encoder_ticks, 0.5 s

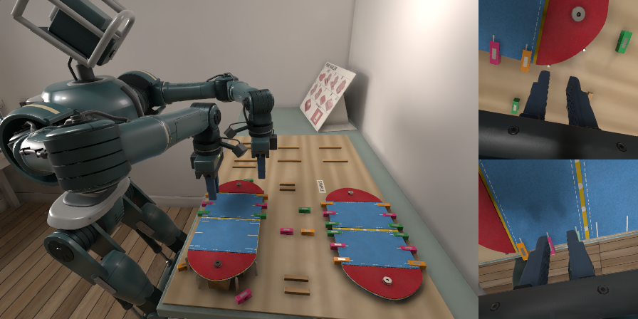R joints 106 36 -103 118 -80 81 -100, 374 -108 102, 0 0 -100, 0 -100 0, 22. L joints 91 11 -86 78 -90 94 69, 493 1 102, 0 0 -100, -4 100 0, 22. Torso joints 330. Base. Camera 547 -679 494, -15 88 -45, 99 14 -7
3258,2461,874,3394,1141,2969,906,22,3081,2173,1064,2936,1023,3114,2836,22,330,0,0,2048

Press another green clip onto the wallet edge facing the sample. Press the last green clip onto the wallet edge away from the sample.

3219,2383,869,3057,1153,2996,651,22,3075,2384,1074,3171,1033,3122,2918,22,328,0,0,2048
